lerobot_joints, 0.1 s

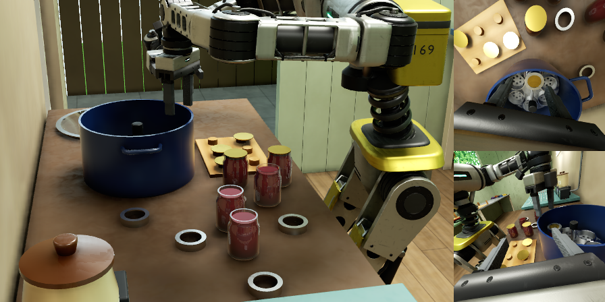R joints 79 50 -100 68 -10 88 -110, 445 -178 192, -33 93 -17, 94 34 0, 88. L joints 94 15 -92 88 -86 89 -138, 448 11 178, 0 0 -100, 51 86 0, 65. Torso joints 415. Base. Camera 413 1402 637, -5 -92 -38, -100 5 0
{"right_j1.pos": 78.9, "right_j2.pos": 50.2, "right_j3.pos": -100.0, "right_j4.pos": 68.3, "right_j5.pos": -9.6, "right_j6.pos": 87.7, "right_j7.pos": -109.6, "right_grip.pos": 80, "left_j1.pos": 94.4, "left_j2.pos": 15.1, "left_j3.pos": -92.3, "left_j4.pos": 87.9, "left_j5.pos": -85.9, "left_j6.pos": 88.8, "left_j7.pos": -138.2, "left_grip.pos": 59, "t1.pos": 415.2, "forward.pos": 0.0, "left.pos": 0.0, "turn_left.pos": 0.0}

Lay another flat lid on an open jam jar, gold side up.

{"right_j1.pos": 78.9, "right_j2.pos": 50.2, "right_j3.pos": -100.0, "right_j4.pos": 68.3, "right_j5.pos": -9.6, "right_j6.pos": 87.7, "right_j7.pos": -109.6, "right_grip.pos": 80, "left_j1.pos": 95.6, "left_j2.pos": 14.9, "left_j3.pos": -93.0, "left_j4.pos": 98.4, "left_j5.pos": -84.8, "left_j6.pos": 87.6, "left_j7.pos": -127.5, "left_grip.pos": 59, "t1.pos": 415.2, "forward.pos": -0.1, "left.pos": 0.0, "turn_left.pos": 0.0}
